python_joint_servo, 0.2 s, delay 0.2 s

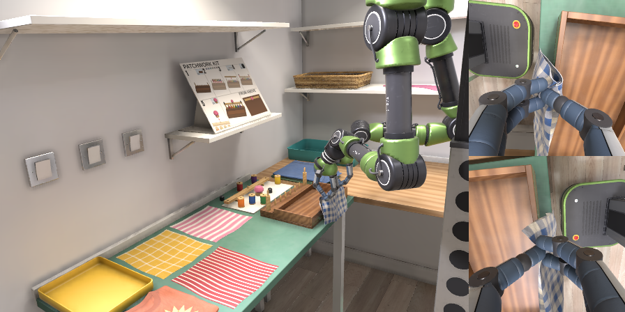R joints -22 -26 120 -17 -57 -153, 349 -141 104, 0 0 -100, -100 0 0, 0, tips 0 -10 141, 12 -4 144, -12 1 142. L joints -45 -16 112 -29 -68 -132, 350 24 105, 0 0 -100, 100 0 0, 0, tips 0 1 142, 12 -8 146, -12 -8 145. Torso joints 735. Base. Camera -198 1289 670, 59 -76 -28, -80 -60 -6
right.servo_j([-0.389, -0.451, 2.086, -0.296, -1.000, -2.677])
right.gripper.move(0.000)
right.move_thumb(0.000, -0.010, 0.141)
right.move_index(0.012, -0.004, 0.144)
right.move_middle(-0.012, 0.001, 0.142)
left.servo_j([-0.778, -0.275, 1.963, -0.504, -1.194, -2.298])
left.gripper.move(0.000)
left.move_thumb(0.000, 0.001, 0.142)
left.move_index(0.012, -0.008, 0.146)
left.move_middle(-0.012, -0.008, 0.145)
torso.move(0.735)
base.move(0.000, 0.000, 0.000)

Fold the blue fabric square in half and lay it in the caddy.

right.servo_j([-0.323, -0.351, 1.999, -0.247, -0.987, -2.753])
right.move_thumb(0.000, 0.016, 0.125)
right.move_index(0.012, -0.027, 0.128)
right.move_middle(-0.012, -0.016, 0.132)
left.servo_j([-0.686, -0.194, 1.874, -0.462, -1.142, -2.381])
left.move_thumb(0.000, -0.028, 0.119)
left.move_index(0.012, 0.022, 0.129)
left.move_middle(-0.012, 0.017, 0.130)
